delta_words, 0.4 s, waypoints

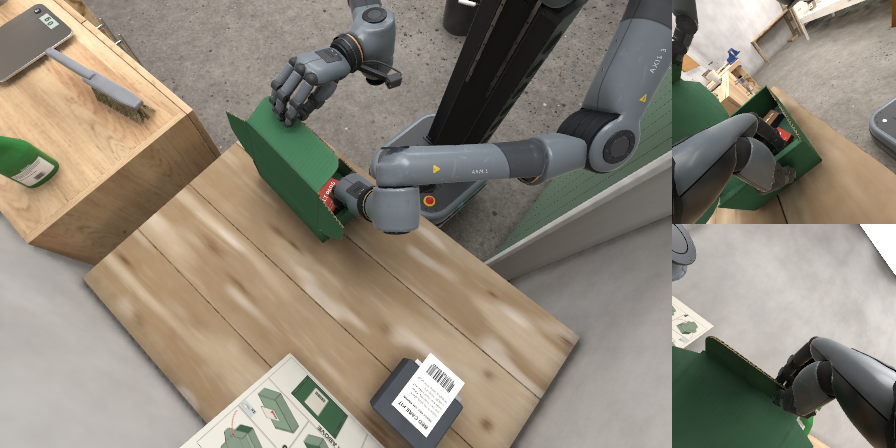R -89 504 380, -60 59 -54, -44 -81 -39, 5, tips 17 35 123, 24 56 125, 6 57 126, -13 56 121. L 32 698 296, 0 100 0, 64 0 -77, 10, tips 17 -35 123, 25 -61 125, 6 -61 125, -14 -61 119. Base. Camera 754, -2 94 34, 100 2 0

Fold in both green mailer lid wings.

R up 26 away 47 tipaway 14 ccw 11 tipright 4 open 42t500478500i502523500m500522499r499518500 L up 25 near 1 open 38t500520500i502482500m500482500r498482502 B500500500
